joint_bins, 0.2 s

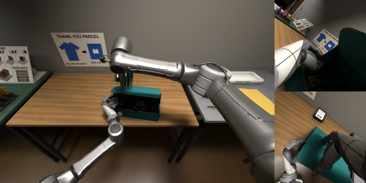R joints 80 23 -64 96 65 -100 91, 627 71 1032, -32 5 -94, 94 -13 -33, 104, tips 9 -10 133, 25 110 135, 7 109 136, -11 110 132. L joints 14 19 -44 93 -70 -65 172, 661 140 928, 95 -31 -7, -32 -94 -15, 0, tips 18 -45 133, 25 -59 135, 6 -58 134, -11 -51 130. Torso joints 739. Base. Head 0 42. Camera 140 1 1445, 74 0 -67, 0 -100 0

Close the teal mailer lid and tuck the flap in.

127 128 126 130 123 130 130 221 128 128 128 128 128 128 128 128 128 128 128 128 128 128 128 128 128 128 128 0 128 128 127 128 128 128 128 128 128 128 129 128 128 128 128 128 128 128
